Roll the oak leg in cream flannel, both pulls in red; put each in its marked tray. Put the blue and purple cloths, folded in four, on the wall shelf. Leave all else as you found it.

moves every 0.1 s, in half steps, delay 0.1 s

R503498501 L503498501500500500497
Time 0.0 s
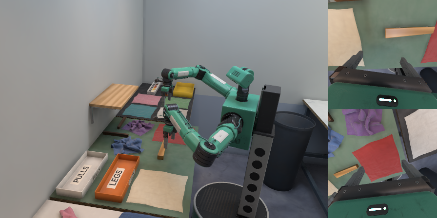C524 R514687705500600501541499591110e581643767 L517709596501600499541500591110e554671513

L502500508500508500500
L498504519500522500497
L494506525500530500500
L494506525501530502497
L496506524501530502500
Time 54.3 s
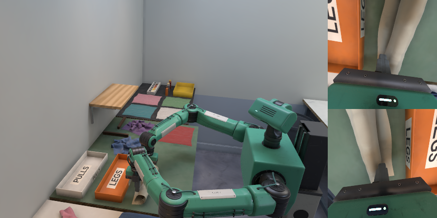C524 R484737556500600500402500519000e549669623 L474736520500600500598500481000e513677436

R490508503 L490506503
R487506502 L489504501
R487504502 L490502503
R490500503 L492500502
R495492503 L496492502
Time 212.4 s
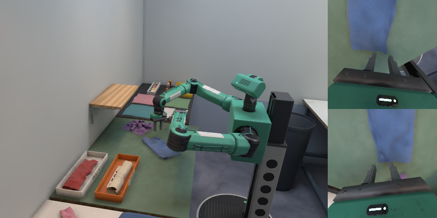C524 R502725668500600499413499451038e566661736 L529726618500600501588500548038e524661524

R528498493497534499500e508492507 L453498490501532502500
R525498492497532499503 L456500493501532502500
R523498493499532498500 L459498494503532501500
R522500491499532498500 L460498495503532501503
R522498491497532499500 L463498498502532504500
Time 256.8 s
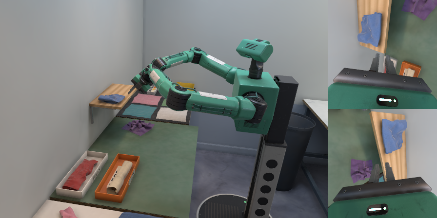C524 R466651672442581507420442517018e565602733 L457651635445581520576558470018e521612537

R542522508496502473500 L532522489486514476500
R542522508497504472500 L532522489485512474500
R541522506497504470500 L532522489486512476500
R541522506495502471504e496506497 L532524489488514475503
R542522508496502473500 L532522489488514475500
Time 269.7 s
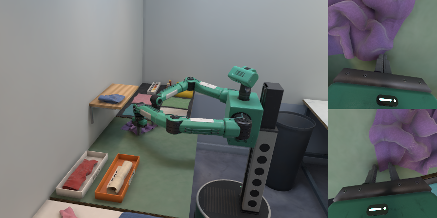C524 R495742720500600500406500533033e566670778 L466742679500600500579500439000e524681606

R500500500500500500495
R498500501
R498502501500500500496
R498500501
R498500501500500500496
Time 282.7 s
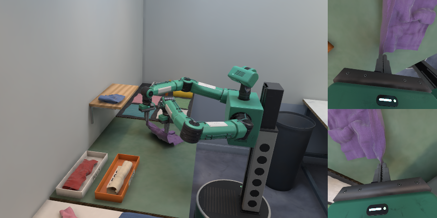C524 R477718687500600500417500444003e552663743 L512713635500600500583500555000e541661547

R483518488 L481516489
R483516488 L481516489
R484514490 L485514487
R493508495 L492508493
hold
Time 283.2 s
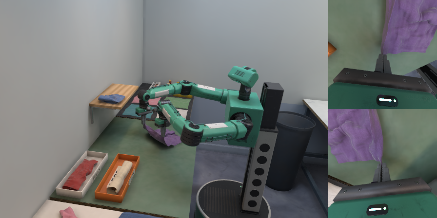C524 R473722684500600500417500444003e551666737 L508717632500600500583500555000e542664545

hold
hold
hold
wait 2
R504496503
hold
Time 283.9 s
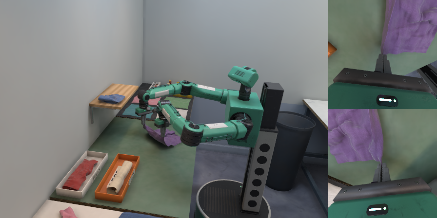C524 R473722684500600500417500444003e551666737 L508717632500600500583500555000e542664545

hold
hold
R512490507 L512488507
R522480514 L522480514500498500500e499484507
R526476516e508482525 L529478517
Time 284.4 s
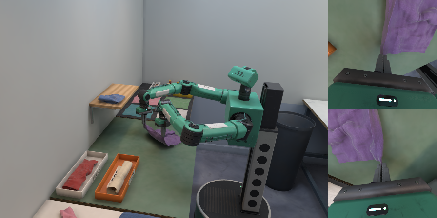C524 R476719686500600500417500444003e551665740 L511715634500600500583500556000e542662546

R525480514 L529480517
R524484513500498500500 L525486514500498500500
R523492511 L525492514
R522494514500498500500 L526494516
R523496515 L527496518500498500500
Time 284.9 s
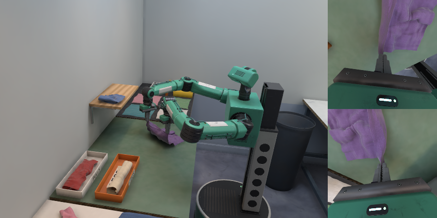C524 R482717689500600501418500443003e554661748 L518712638500600500582500557000e541660548

R523498515500498500500 L526500516
R522498514 L526500516
R522498514500498500500 L526500516500498500500
R522498514 L526498516
R522498514499498498500 L524498517
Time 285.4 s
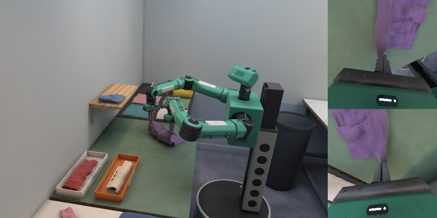C524 R487717693500600501419500442003e556661755 L524713642500600500581500559000e540659550

R521498512 L523500515500498500500
R520500514500498500500 L523502515
R520502514e510496520 L525504514500498500500
R520504513500498500500 L525508514
R521506512 L523510515500498500500
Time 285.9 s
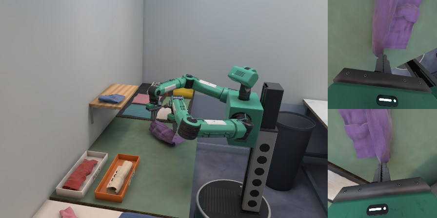C524 R493718696500600500420500440003e559660761 L530714646500600500580500560000e538659553

R521512512500498500500 L521512516
R520514513 L523516515500498500500
R520514513500498500500 L523516515
R520514513 L523516515500498500500e492500515
R520516513500498500500 L523518515
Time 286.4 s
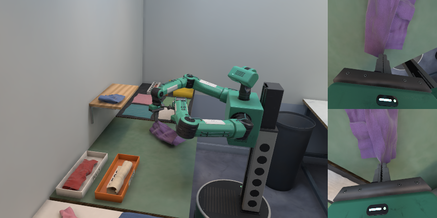C524 R497722699500600500421500439003e561661767 L535719650500600500579500561000e536659557

R518516514500496500500 L522518514500498500500
R518516514 L522518514
R519516511 L523518515
R519516511500498500500 L523520515500498500500
R520518513 L520522514
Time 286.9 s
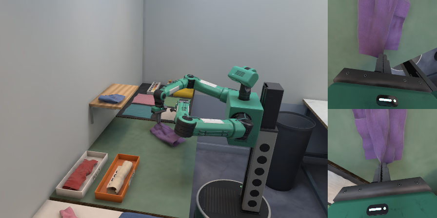C524 R502727703500600500422500437003e563664772 L542725654500600500578500563000e534661562

R520520513 L520522514500498500500
R517520512500498500500e506508513 L522522514
R516518510e505508511 L520524513500498500500
R515518508500498500500e504508509 L517524512
R513518509 L516524510
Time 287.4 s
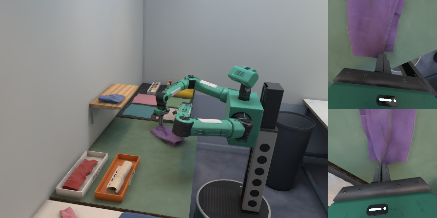C524 R506733705500600500423500436003e566666776 L546731657500600500577500564000e531664567

R513518509 L515522508
R512518507 L512522507
R511518504 L510522506500498500500
R508510503500498500500 L508514503
R503502501
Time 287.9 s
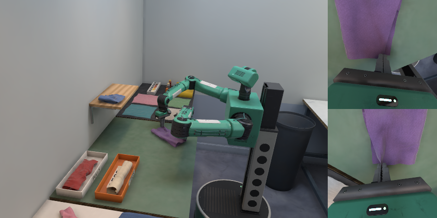C524 R509738707500600500424500435003e567668778 L549737659500600500576500564000e530667570

hold
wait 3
R503504501500502500500 L504504503
R504510500500504500500 L507510505
R504512500500506500500 L507512505e496502506
R503512501500506500500 L507510505
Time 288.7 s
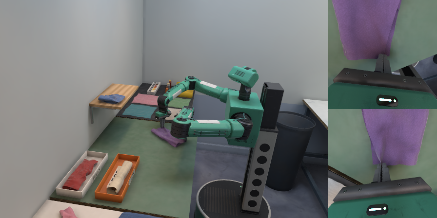C524 R509740707500600500422500438003e567669779 L549739660500600500576500564000e529668571

R503512501500504500500 L507510505
R504510500500504500500 L506512504500502500500
R504506500
L503500501
hold
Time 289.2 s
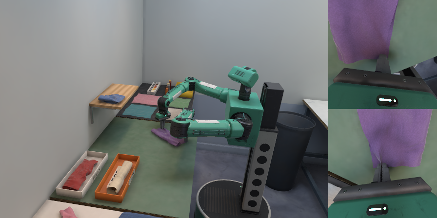C524 R509742707500600500420500440003e567671779 L550741661500600500577500564000e529669573

hold
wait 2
R503498501500500500505 L502496499
R505498502500500500508 L502494499500500500510
R506498504 L500492500500500500506
R506498504500500500506 L501492502500500500507
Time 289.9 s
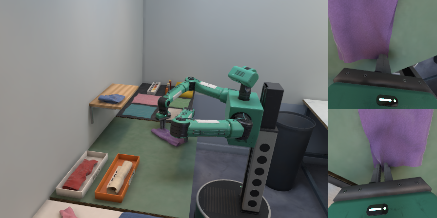C524 R510742708501600500420500440011e567671779 L550741661500600500577500564007e529668573

R506498504 L503492501
R506498504500500500505 L502492499
R506498504 L502492499
R506498504501500502505 L502494499501500502504
R506498504 L502494499
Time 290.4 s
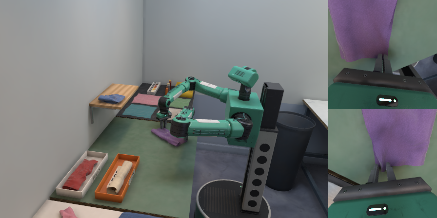C524 R511742709500600500420500440027e568670781 L550739661500600500577500564006e529668572

R506498504 L500492500500498500509
R509494505 L501488502
R512490507 L503484501500500500509
R515488508 L503480501
R515486508500500500505 L503480501500500500505
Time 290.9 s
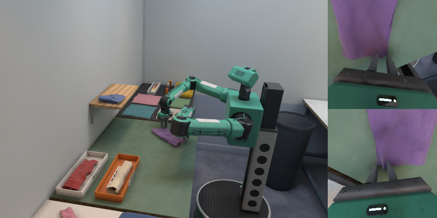C524 R514740711500600500420500440027e570670783 L550735661500600500577500564029e529666572

R508478503 L501480502
R499470498500500500506 L501480502500500500506
R496466496 L500480500
R497466495500500500504 L502480499500500500505
R499468494 L501480502
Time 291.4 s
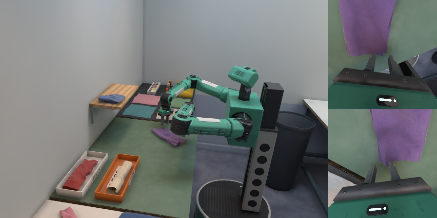C524 R514733710500600500420500440040e571667783 L550730661500600500577500564040e530663572

R496468493500500500505e495484489 L501478502500500500505
R496466496e498478492 L501478502
R497468495 L500480500
R500480496 L502488499
L502496499
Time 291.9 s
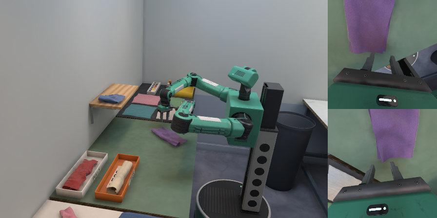C524 R512725709500600500420500440045e570662782 L550725662500600500577500564045e530661572

hold
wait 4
R502500499
hold
hold
hold
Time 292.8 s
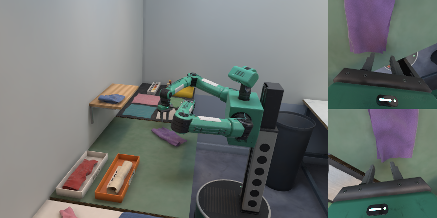C524 R512726709500600500420500440045e570662781 L550726662500600500577500564045e530661572

R512496496498514501500 L480498492501514502500
R523496493497526499500 L459496485501528502500
R524496490497530499500 L453496481503532501500
R524498490497530499500 L453498481503532501500e509508469
R524498490497530499500 L456498484503532501500
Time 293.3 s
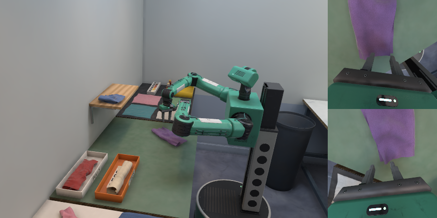C524 R517725707500600498409499459045e572662783 L540725658500600502589499545045e532663565

R525498492497530499500 L458496487502532504500
R522498491497530499500 L459498489502534504500
R521498492497530499503 L462498492501532502503
R521498492499530498500e503492501 L466498494503532501500
R521498492499530498500e502492499 L468498498503532501500
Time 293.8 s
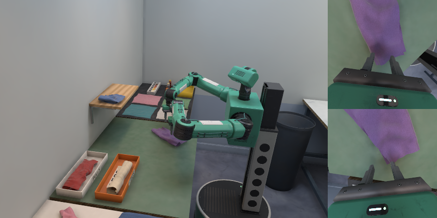C524 R523725705500600496401499490048e573661785 L528725655500600504599499512048e533666561

R518498491497528499500e503496501 L471498501501532502500
R516498492497528499500 L474498506501532502500
R515498490497530499500 L476498510503530501500
R514500488496530500500 L478500511503530501500
R513500485496530502500 L479500512503530501500e494504514
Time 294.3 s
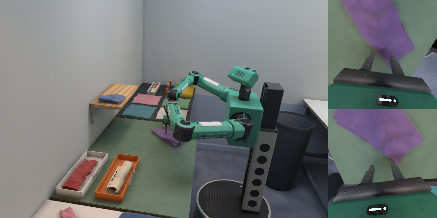C524 R527726702498600494402500518048e574660785 L520725657502600506598500482048e532668562

R512502483498530501500 L479500512502530499500e494502514
R510502479498530501500 L481502512502530499500
R507504474498530501500 L483504511502530499500
R504504471498530501500 L484504512503530501500
R504504471496530502500 L485504514504530500500
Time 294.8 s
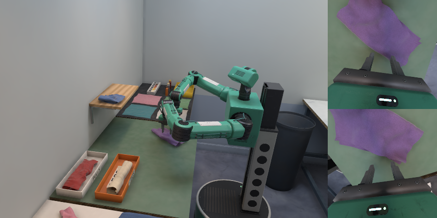C524 R529727696496600493410499543048e572658782 L515726661504600507590499457048e531670565

R503504470496530502500e485496478 L485504514504530498500
R501506466497530499500e482492473 L486504516502530499500
R498506465498530501500 L488506517503530501500
R498504465496530502503 L490508516503530501503
R498504463496530502500 L491506518502530499500
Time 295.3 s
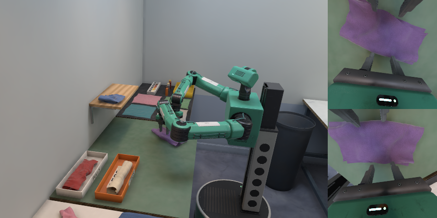C524 R528729686492599492429500570051e567657776 L511729665508599508572500430051e529673570

R497506466498528501500 L494506519502528499500
R498504479498516501500 L497502513502516499500
hold
L503498501
R503498501500500500500
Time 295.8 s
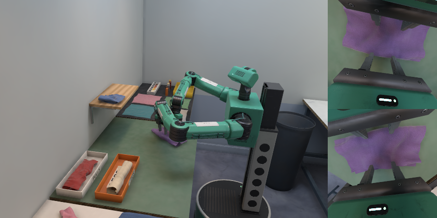C524 R527730682491599492436500577051e565657772 L510729668510599508564500423051e528674573

hold
hold
R503504501500500500505 L503504501498500501506
R504512503500500500512 L504510504498500501512e499500503
R504516503 L504514504e499502503
R504514503500500500507 L504514504500500500507
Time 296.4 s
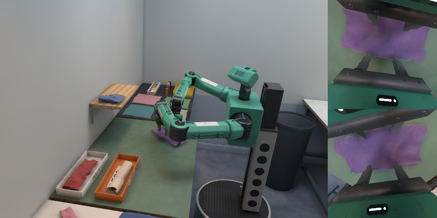C524 R528731682491599492436500577063e565658772 L510731668510599508564500423063e528674574

R503514501 L505516502
R501516502 L503516501
R501518502 L503518501
R503518501 L503518501
R502518499 L502518499
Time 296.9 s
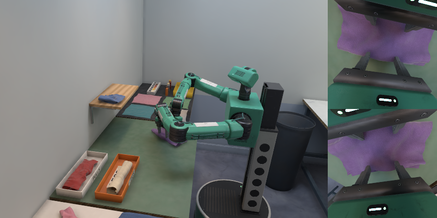C524 R528736683491599492436500577070e564661772 L511736669510599508564500423070e527677574

R502520499 L502518499
R502520499 L502520499
R503518501e497508499 L501520502
R501512502e498500496 L501512502
Re498500496
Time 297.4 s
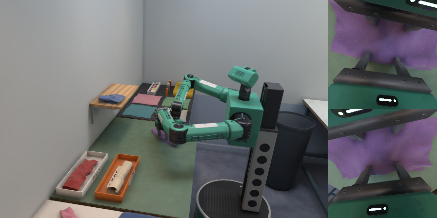C524 R528742683491599492436500577070e563663771 L510742669510599508564500423070e527680574

hold
hold
hold
R502500499500500500495 L502500499501500502495
R503500501
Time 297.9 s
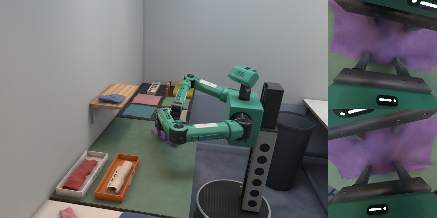C524 R528742683491599493436500577065e563662771 L511742669509599508564500423065e527680574

R503502501500500500497 L503500501500500500497
hold
hold
R503500501498500501495 L502500499502500499495
L503500501
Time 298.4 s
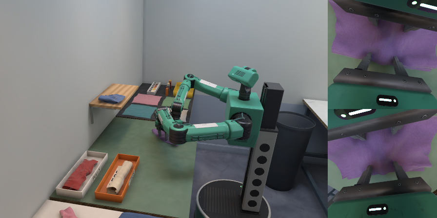C524 R528742683490599492436500577057e563662771 L511742669510599508564500423057e527680574

R503502501500500500500 L503500501501500502500
hold
hold
R503502501500500500495 L503502501500500500495
R504502503
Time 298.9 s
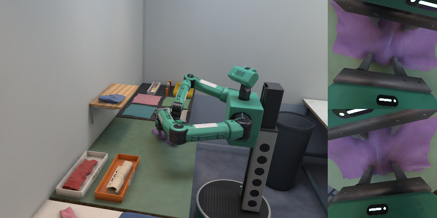C524 R528742683490599492436500577052e563662771 L511742669509599508564500423052e527680574

R504502503500500500497 L503500501500500500497
hold
R503502501499500498495 L503502501500500500495
hold
R504502503 L504500503
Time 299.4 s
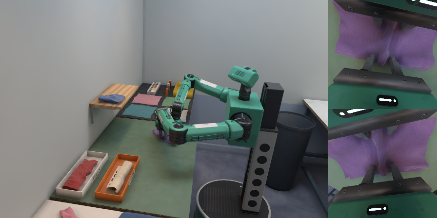C524 R528742683491599492436500577045e564663772 L511742669510599507564500423044e527680575

R504502503500500500495 L504500503502500499495
hold
R504502500500500500497 L504502500501500502497
hold
R503502501 L502502499500500500500
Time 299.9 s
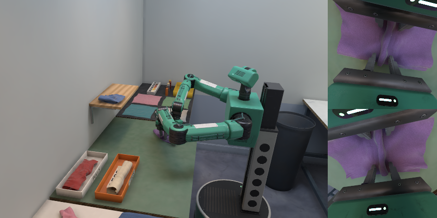C524 R529742683490599492436500577037e564663772 L511742669509599508564500423036e527680575

R503502501500500500495 L502502499500500500495
L503502501
hold
R504502503500500500495 L503502501500500500495
hold
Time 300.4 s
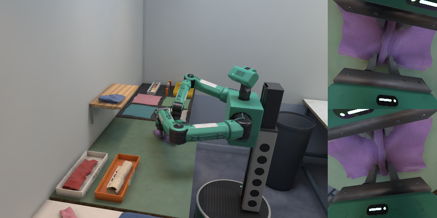C524 R529742683490599492436500577027e564663772 L511742669509599508564500423027e527680575

R504502503499500498497 L505502502502500499497
hold
L503502501500500500500
R503502501502500499495 L502502499500500500495
R504502500 L503502501
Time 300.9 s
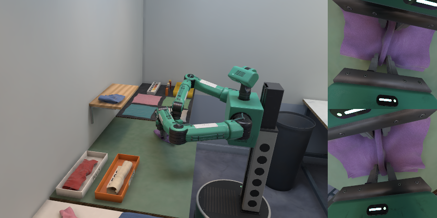C524 R529742684491599492436500577020e564663772 L512742669509599508564500423019e527680575

R504502500500500500497 L504502500
hold
hold
R503502501500500500495 L503502501500500500495
hold
